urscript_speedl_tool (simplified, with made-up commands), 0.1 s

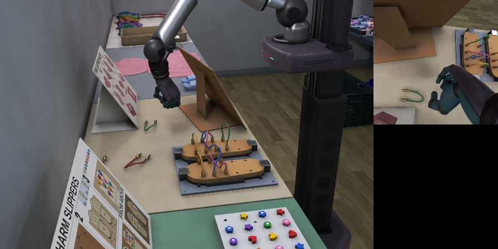R -113 557 1415, -42 81 41, 81 54 -23, 12, tips 17 28 106, 18 66 107, 6 44 74, -10 40 66, -21 39 60. Base. Camera 689, -2 42 91, 100 4 0

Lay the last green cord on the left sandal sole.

speedl(in_tool([0.080, 0.009, 0.119, -0.20, -0.14, -1.05]), a=5)
rq_move(222)
set_thumb([0.000, 0.000, 0.000])
set_index([0.000, 0.000, 0.000])
set_middle([0.000, 0.000, 0.000])
set_ring([0.000, 0.000, 0.000])
set_little([0.000, 0.000, 0.000])
set_base([0.000, 0.000, 0.00])
